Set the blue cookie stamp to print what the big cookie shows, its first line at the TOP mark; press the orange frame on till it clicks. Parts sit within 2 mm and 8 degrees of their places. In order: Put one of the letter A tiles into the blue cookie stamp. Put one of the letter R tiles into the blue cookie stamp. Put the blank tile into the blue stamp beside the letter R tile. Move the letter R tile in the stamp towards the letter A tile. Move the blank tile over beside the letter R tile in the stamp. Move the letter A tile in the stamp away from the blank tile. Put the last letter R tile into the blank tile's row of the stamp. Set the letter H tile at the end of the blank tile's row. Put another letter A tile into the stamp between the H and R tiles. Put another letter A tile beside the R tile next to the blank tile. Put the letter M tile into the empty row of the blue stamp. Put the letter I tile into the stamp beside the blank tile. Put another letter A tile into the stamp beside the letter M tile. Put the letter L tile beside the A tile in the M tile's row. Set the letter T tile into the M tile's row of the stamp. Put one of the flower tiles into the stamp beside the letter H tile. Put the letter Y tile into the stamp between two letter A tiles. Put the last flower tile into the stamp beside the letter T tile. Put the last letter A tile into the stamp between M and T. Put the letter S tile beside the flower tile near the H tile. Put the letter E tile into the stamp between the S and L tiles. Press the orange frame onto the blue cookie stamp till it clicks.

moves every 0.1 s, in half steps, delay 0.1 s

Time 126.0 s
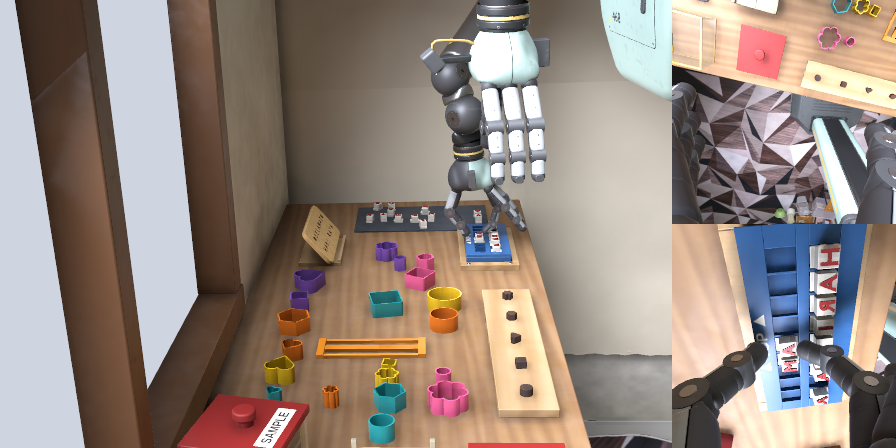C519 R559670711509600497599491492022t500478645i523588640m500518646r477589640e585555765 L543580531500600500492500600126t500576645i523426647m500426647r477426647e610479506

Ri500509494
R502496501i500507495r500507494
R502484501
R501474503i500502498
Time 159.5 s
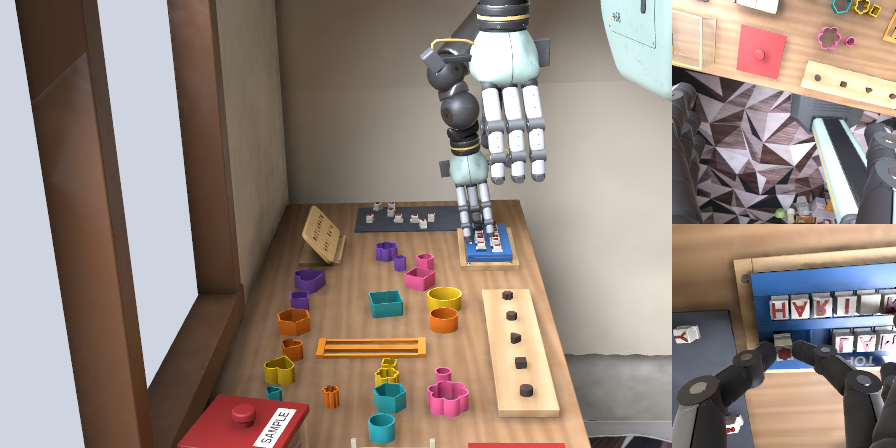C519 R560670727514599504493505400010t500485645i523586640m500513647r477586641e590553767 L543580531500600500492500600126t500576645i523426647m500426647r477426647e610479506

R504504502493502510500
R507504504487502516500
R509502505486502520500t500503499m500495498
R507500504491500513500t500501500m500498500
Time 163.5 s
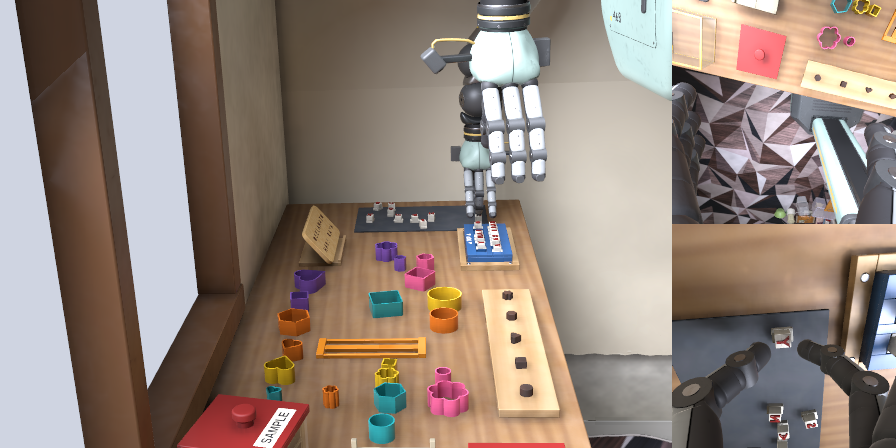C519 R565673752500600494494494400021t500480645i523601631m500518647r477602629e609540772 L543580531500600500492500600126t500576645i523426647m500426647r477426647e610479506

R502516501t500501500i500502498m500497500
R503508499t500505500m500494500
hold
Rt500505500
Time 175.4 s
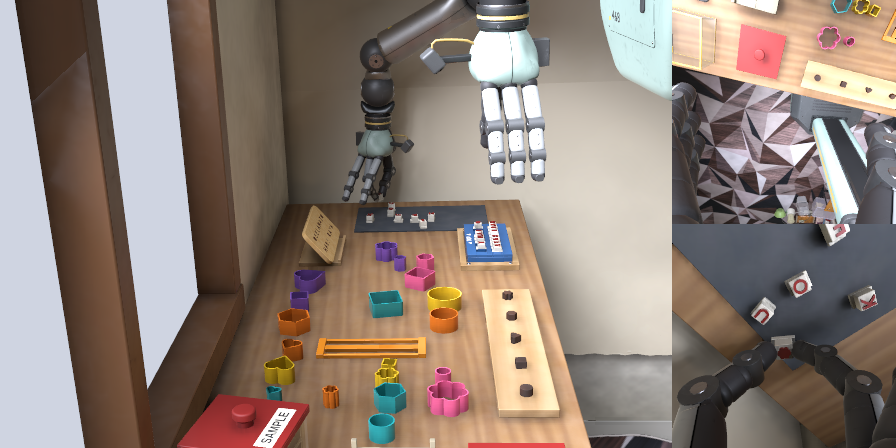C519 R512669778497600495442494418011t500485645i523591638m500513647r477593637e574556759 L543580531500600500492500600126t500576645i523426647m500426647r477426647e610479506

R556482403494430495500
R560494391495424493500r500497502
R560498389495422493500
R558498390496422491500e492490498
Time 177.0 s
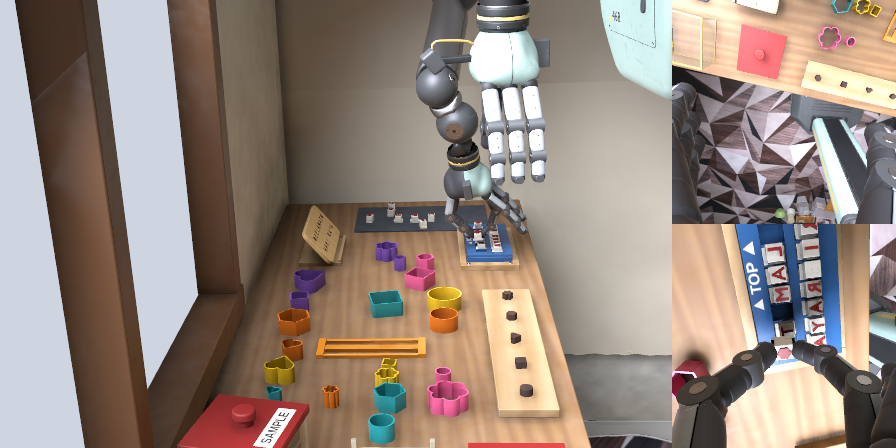C519 R557665694518597519598485488011t500485645i523587640m500513647r477587641e552555741 L543580531500600500492500600126t500576645i523426647m500426647r477426647e610479506

R504502497500498500500
hold
hold
R502498501
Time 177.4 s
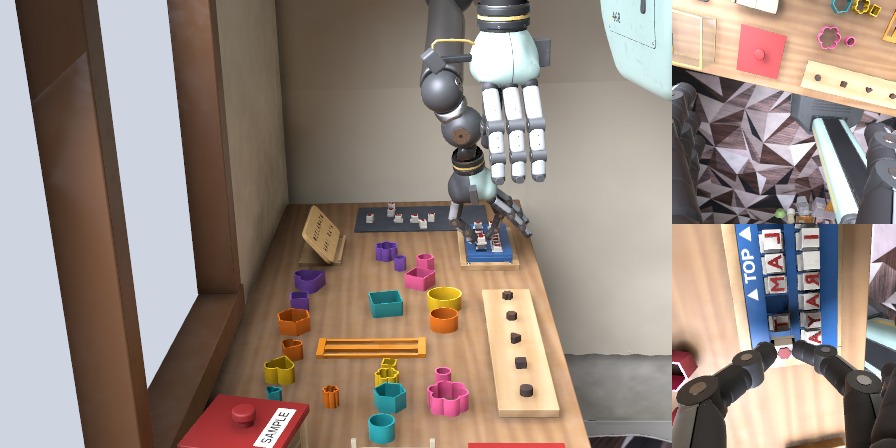C519 R558666693517597520598484492011t500485645i523587640m500513647r477587641e550555738 L543580531500600500492500600126t500576645i523426647m500426647r477426647e610479506

hold
R501498503
hold
R501500503
hold
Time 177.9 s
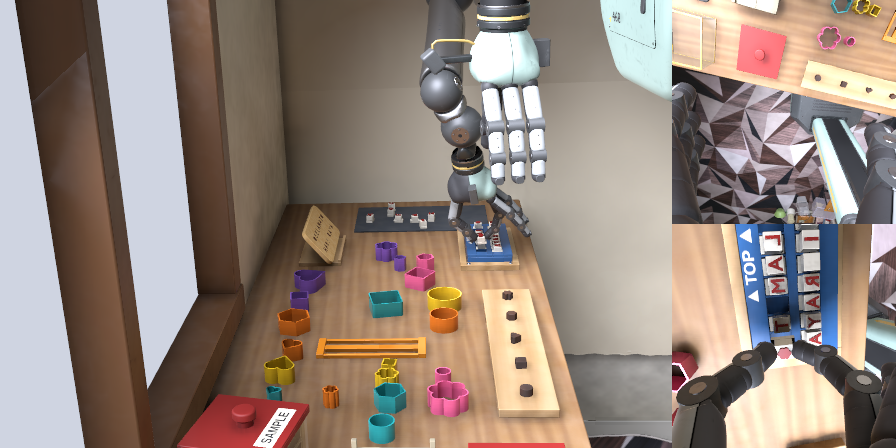C519 R558666693517597520598484491011t500485645i523587640m500513647r477587641e550555739 L543580531500600500492500600126t500576645i523426647m500426647r477426647e610479506

hold
hold
R503508499499502497500
R503516499500502496500
R501516498
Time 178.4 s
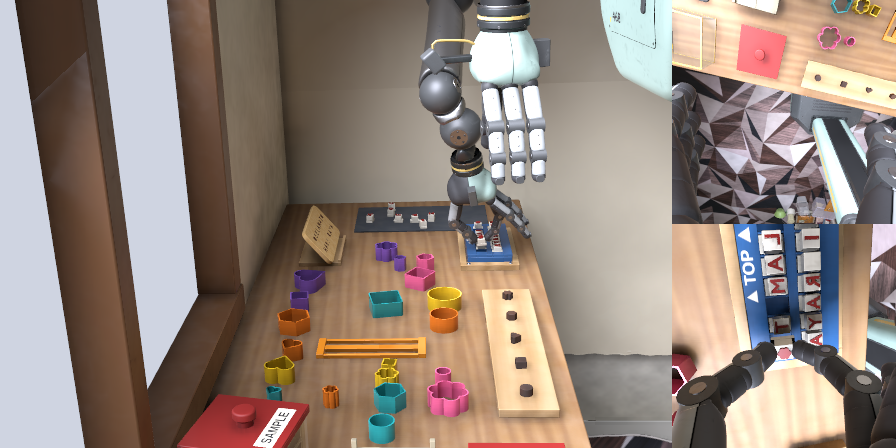C519 R558667693518596520598483491011t500485645i523587640m500513647r477587641e551556739 L543580531500600500492500600126t500576645i523426647m500426647r477426647e610479506

R501510498
R502504501
R502502501
R501500498
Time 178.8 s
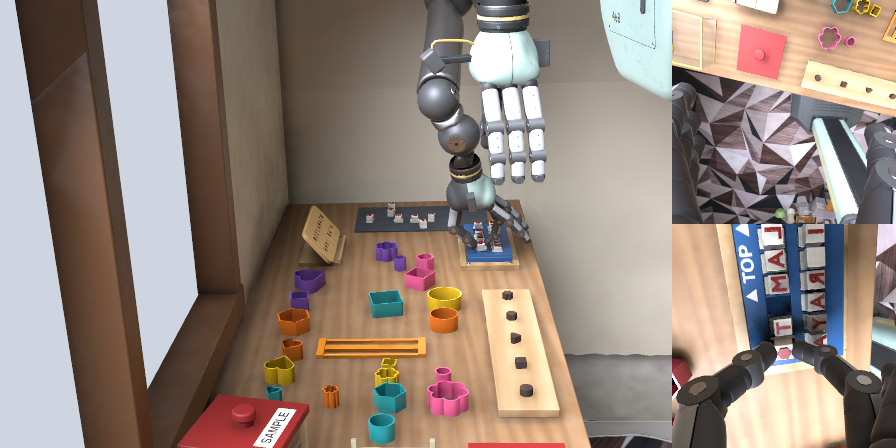C519 R558670693519596520598482491011t500485645i523587640m500513647r477587641e550557738 L543580531500600500492500600126t500576645i523426647m500426647r477426647e610479506

R497500496498500499500
R500502500493502501500
R503504504487502507500
R506504505478502513500
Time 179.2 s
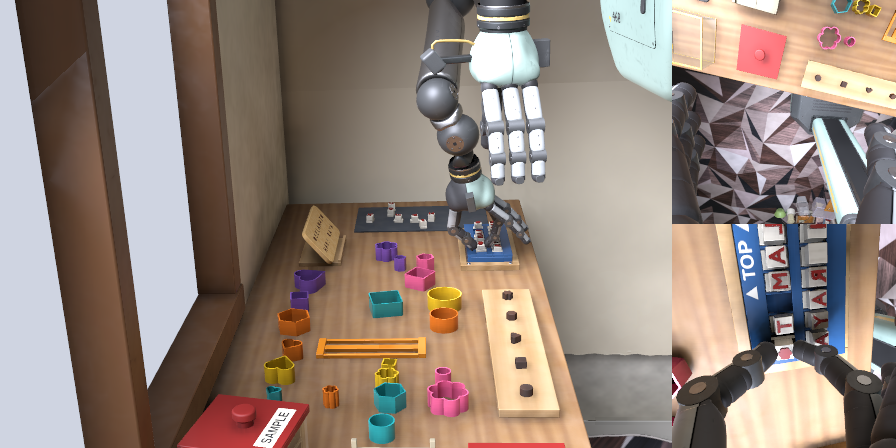C519 R558670692520596517598482490010t500486644i523587640m500514647r477587641e551557739 L543580531500600500492500600126t500576645i523426647m500426647r477426647e610479506

R507504508470502514500t500502500m500494498
R505502507479500510500t500501500m500498499
R501500503t500499500m500501500
R498500499
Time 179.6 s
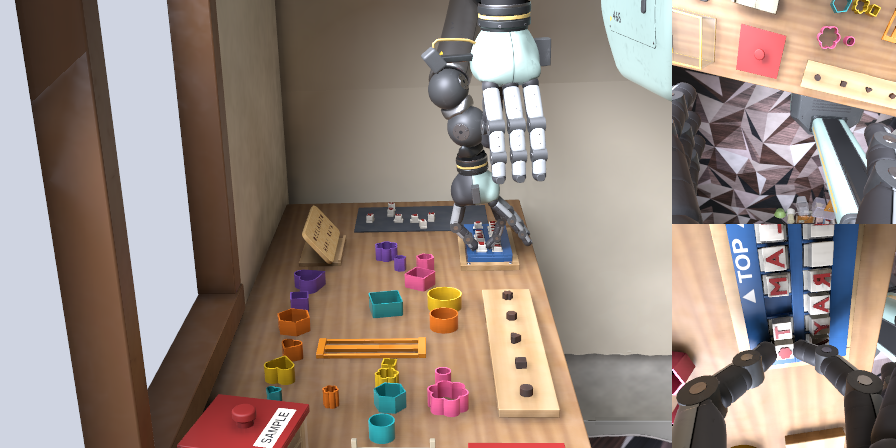C519 R559671694511599501599489492011t500486644i523587640m500514647r477587641e563555751 L544579531500600500492500600126t500576645i523426647m500426647r477426647e610479506

Rt500499500m500501500
Rt500498500m500501500
Rt500495500m500503500
Rt500495500
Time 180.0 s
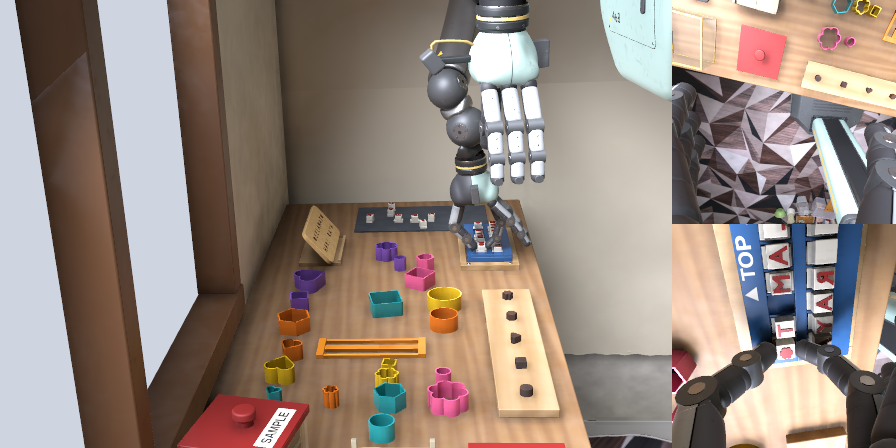C519 R558671693511599501599489492013t500485644i523587640m500516647r477587641e563555752 L543580531500600500492500600126t500576645i523426647m500426647r477426647e610479506

Rt500495501m500503500
Rt500496500m500503500
Rm500504500
hold
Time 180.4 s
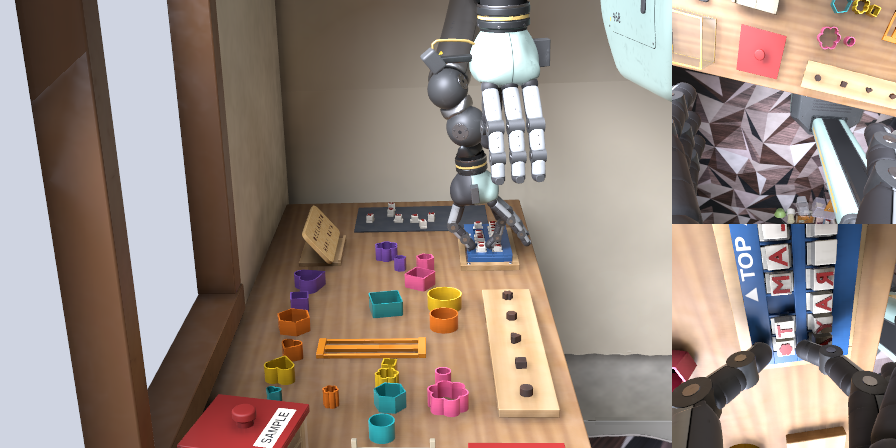C519 R558671693511599501599489492019t500481644i523587640m500517646r477587641e563555752 L543580531500600500492500600126t500576645i523426647m500426647r477426647e610479506

R500498500t500498501
R500494500t500499501m500503501
R502492501t500501500
Rt500502500i500504497m500500501r500504497
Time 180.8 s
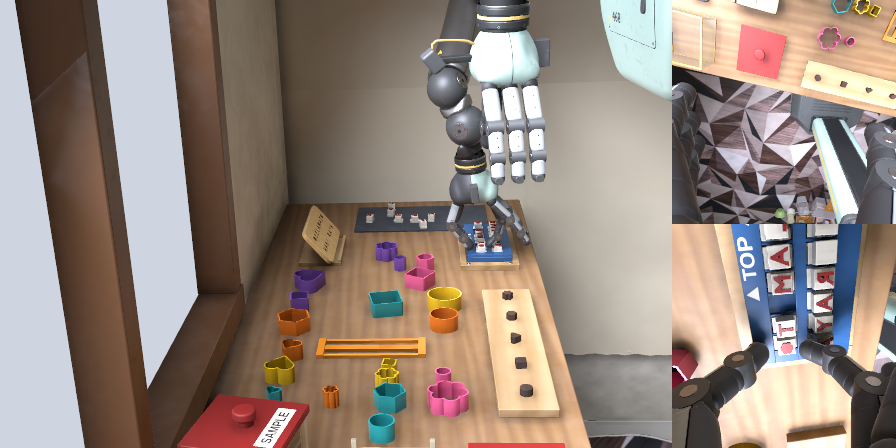C519 R558670694511599501599489492024t500479645i523587640m500520647r477587641e563555752 L543580531500600500492500600126t500576645i523426647m500426647r477426647e610479506

Ri500510493m500499500r500510493
Ri500511493m500498500r500511492
Ri500509494r500509494
Rt500500501i500506495r500506495
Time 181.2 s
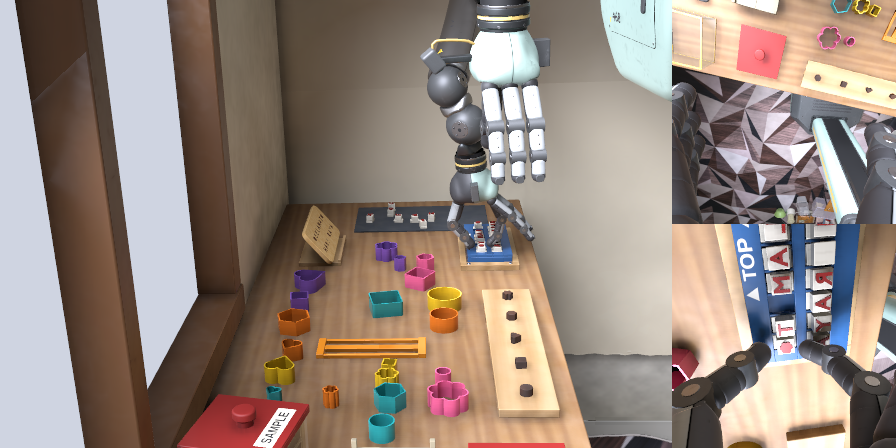C519 R558670694511599501599489492021t500481644i523597634m500519647r477596634e563555752 L543580531500600500492500600126t500576645i523426647m500426647r477426647e610479506

Rr500504497
R503490499i500503497r500503497
R501476498i500503498
R496474512t500501500m500499500
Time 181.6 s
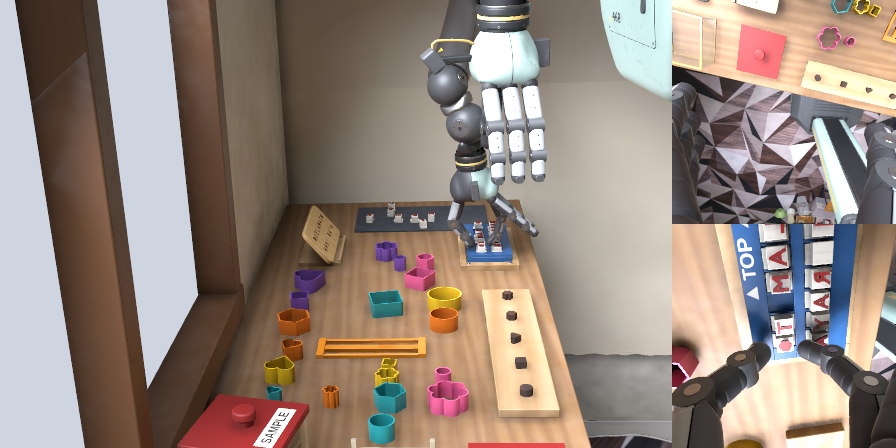C519 R558668693511599501599489492020t500480645i523599633m500519647r477601630e563554752 L543580531500600500492500600126t500576645i523426647m500426647r477426647e610479506

R486486536i500503497
R474494561499498502500m500499500r500502498
R463498587499496502500
R457500602499496502500e553476538
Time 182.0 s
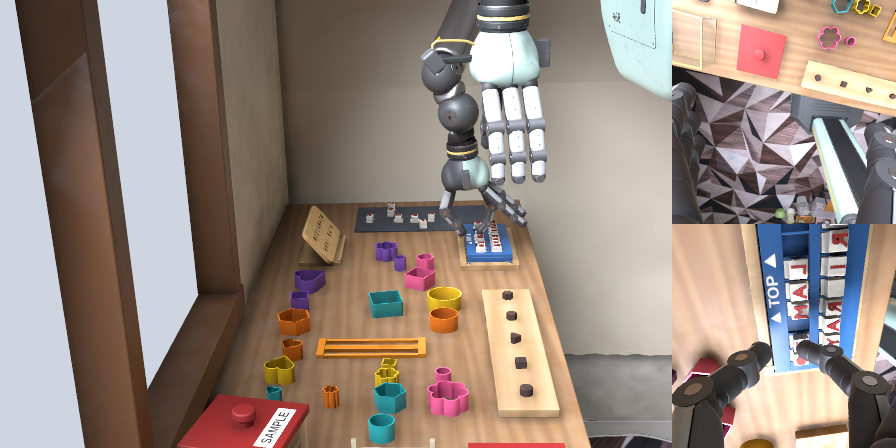C519 R554666703510599501599490493019t500481645i523602630m500518647r477598633e569551757 L543580531500600500492500600126t500576645i523426647m500426647r477426647e610479506

R455498607500496504500r500502498e547476531
R455498607500496504500r500505496
R454498604499496502500
R454498604499496502500
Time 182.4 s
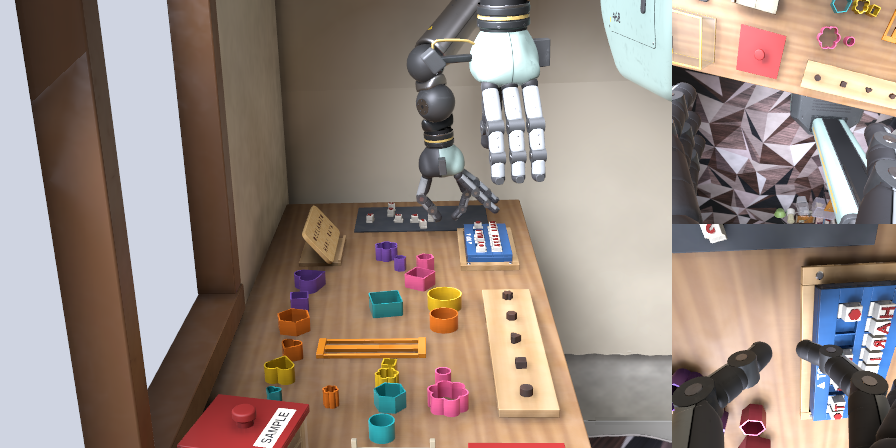C519 R543666727508600500600492496019t500481645i523602629m500517647r477598633e580546764 L543580531500600500492500600126t500576645i523426647m500426647r477426647e610480506

R454498604501496503500
R457502597501496503500r500502498
R465508583501496503500
R476516560501498503500
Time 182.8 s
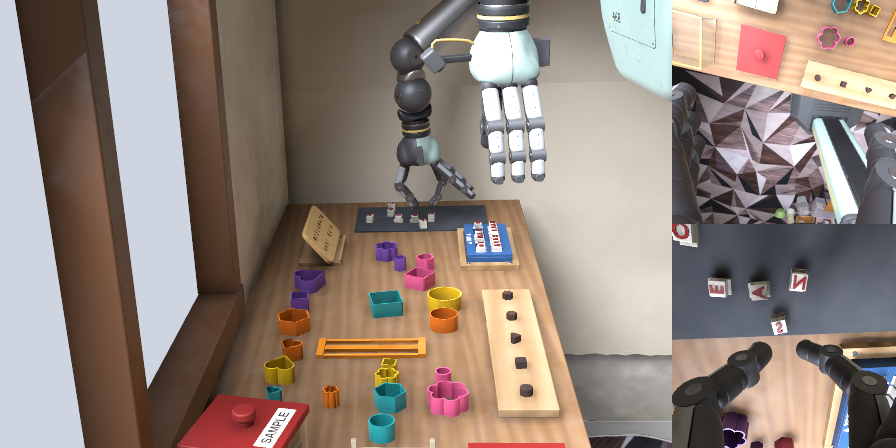C519 R533666749507600500600493499019t500481645i523602629m500517647r477601631e583546766 L543580531500600500492500600126t500576645i523426647m500426647r477426647e610479506

R486524536r500503498
R493522519
Rr500502498
hold
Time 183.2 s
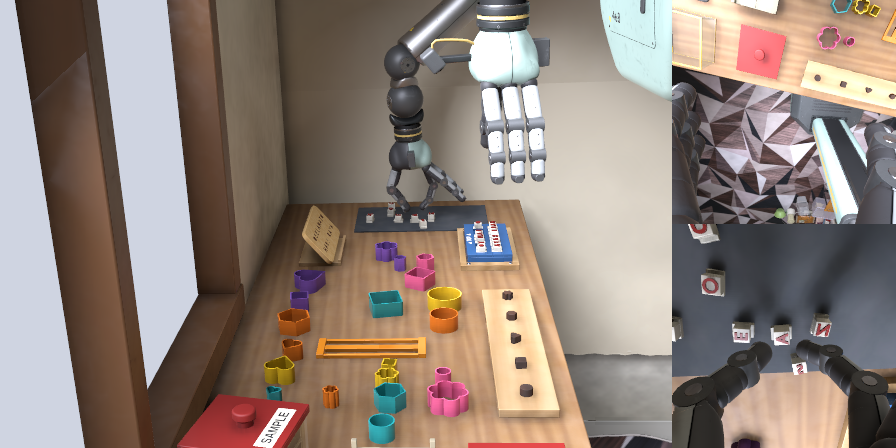C519 R530671756506600500600494500019t500481645i523602629m500517647r477602630e581548764 L543580531500600500492500600126t500576645i523426647m500426647r477426647e610479506

R504498497
hold
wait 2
R501498498
R502498496
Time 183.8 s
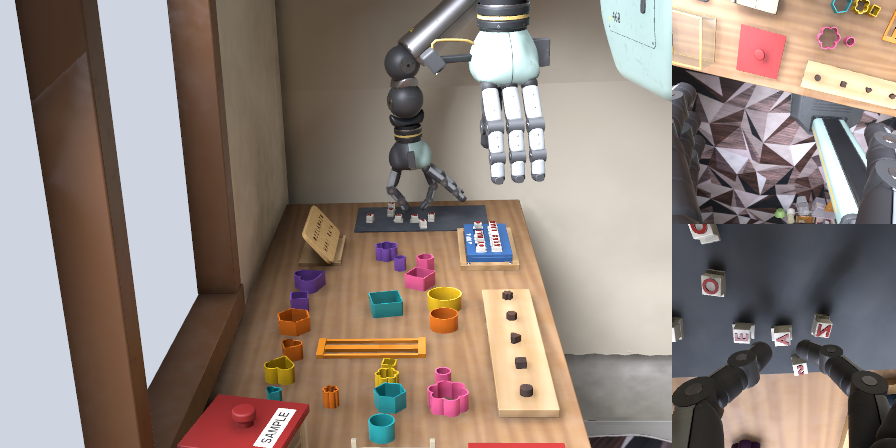C519 R530671756506600500600494500019t500481645i523602629m500517647r477603629e581548764 L543580531500600500492500600126t500576645i523426647m500426647r477426647e610479506

hold
hold
hold
R502510501499504502500
R502522501499506502500e484506492
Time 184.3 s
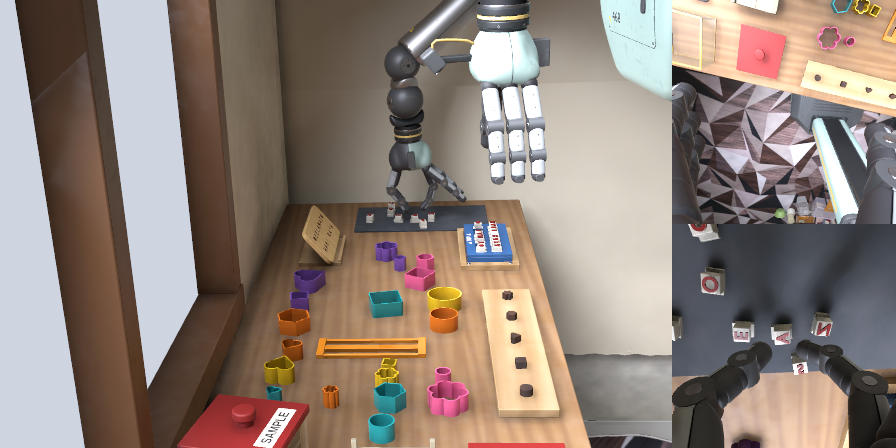C519 R530671756506600500600494500019t500481645i523602629m500517647r477603629e581548764 L543580531500600500492500600126t500576645i523426647m500426647r477426647e610479506

R503522499500504500500
R499514497t500502500m500498500
R501508498
R503502499t500504499i500498502m500494498r500497502
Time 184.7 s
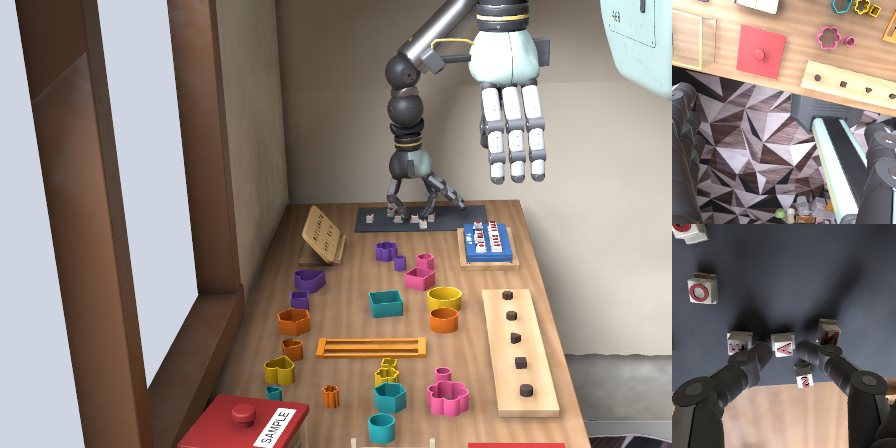C519 R530676756506600500600494497018t500482645i523602629m500517647r477603629e578549763 L543580531500600500492500600126t500576645i523426647m500426647r477426647e610479506

Rt500502500i500501500m500498500r500499500
Rm500499500
Rt500504498i500498502m500495498r500499501
Ri500495504m500494498r500498502
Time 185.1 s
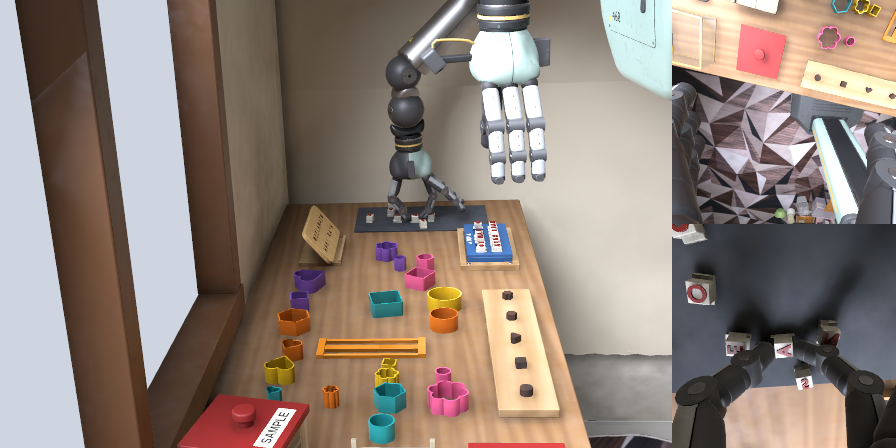C519 R530676756505600500600495497013t500484645i523602630m500515647r477601629e578549763 L543580531500600500492500600126t500576645i523426647m500426647r477426647e610479506

Rt500504498i500495504m500494498r500497503
Ri500495504r500495504
Ri500494505r500494504
Ri500494504r500494504
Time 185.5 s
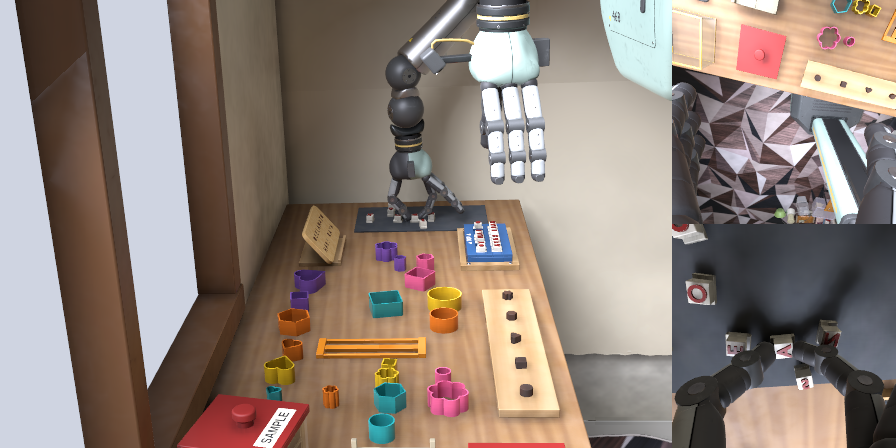C519 R530676756505600500600495497011t500485644i523596635m500513646r477597633e578549763 L543580531500600500492500600126t500576645i523426647m500426647r477426647e610479506

R501492498i500497502r500496503
R501486498
R503476499i500497502r500497502
R504464496r500496503
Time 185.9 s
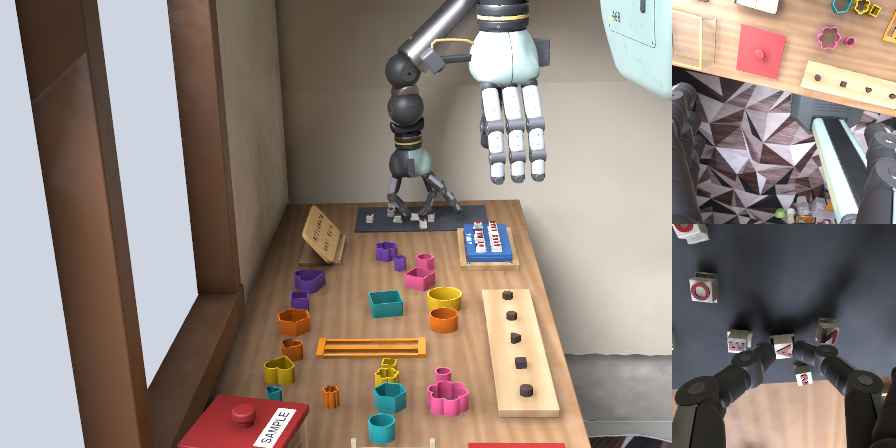C519 R530675756505600500600495497011t500485644i523592638m500513646r477593636e579549763 L543580531500600500492500600126t500576645i523426647m500426647r477426647e610479506

R513454475498502499500
R528450449495502497500
R545462420493502496500t500503499r500497502
R556480398491502495500
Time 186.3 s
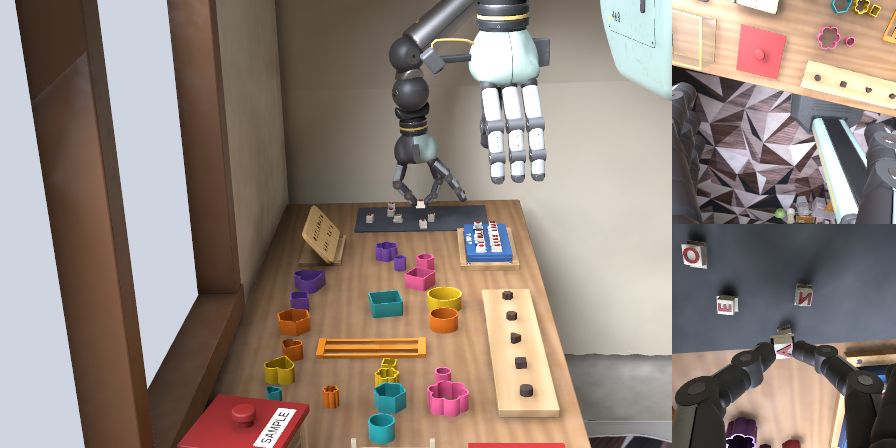C519 R534665748506600497600494496011t500485644i523589640m500513646r477589639e584545766 L543580531500600500492500600126t500576645i523426647m500426647r477426647e610479506

R562494390490502493500
R560498389488504494500
R560498389488504494500e488506494
R560500391488504494500e478502491
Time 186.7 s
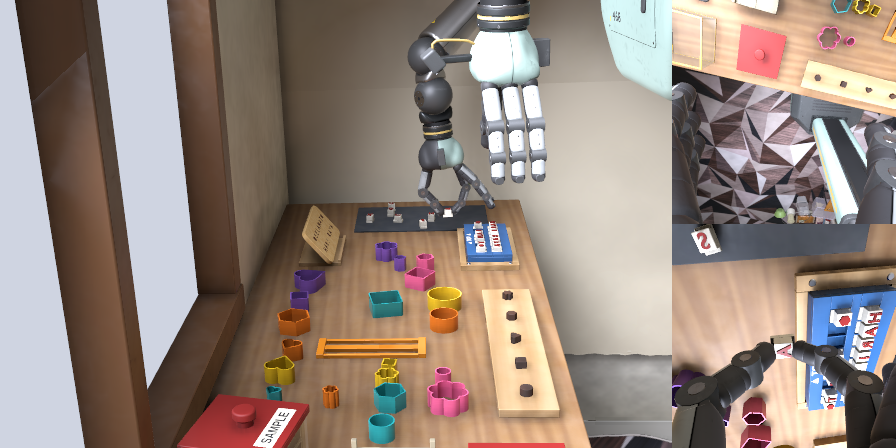C519 R546664727510599491599489495011t500485644i523589640m500513646r477587640e586546767 L543580531500600500492500600126t500576645i523426647m500426647r477426647e610479506

R552502405489502495500e478506491
R543504423493502496500
R531508448495502497500
R517510471496500498500
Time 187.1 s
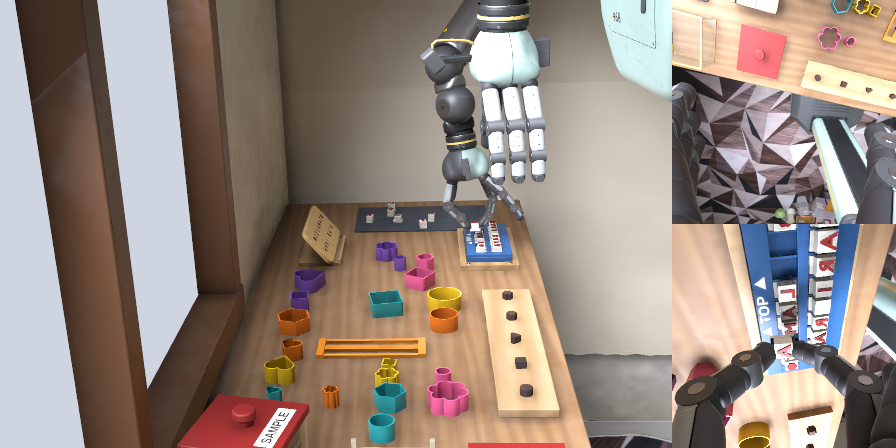C519 R558665705514598483599485493011t500485644i523589640m500513646r477587640e582547765 L543580531500600500492500600126t500576645i523426647m500426647r477426647e610479506

R509506487
hold
hold
hold
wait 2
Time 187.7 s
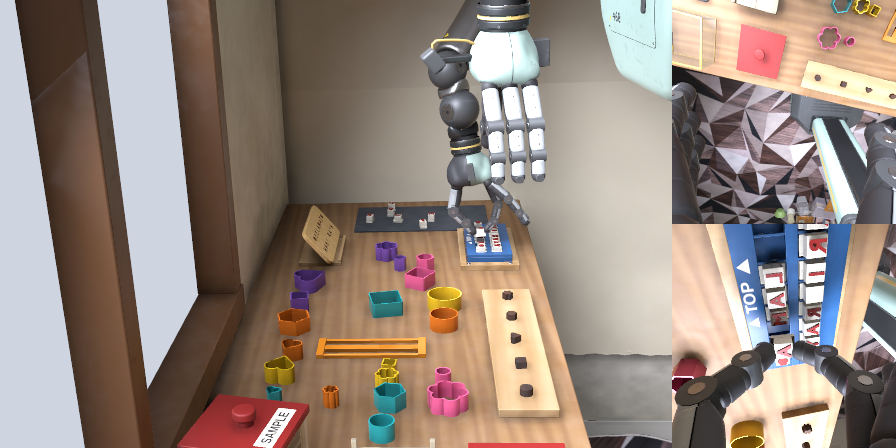C519 R559666702514597482599484494011t500485644i523589640m500513646r477587640e580549764 L543580531500600500492500600126t500576645i523426647m500426647r477426647e610479506

R502500501
hold
R502498501
R502498501
hold
R501506498499500497500
R501516498498498495500
R501520498498496495500
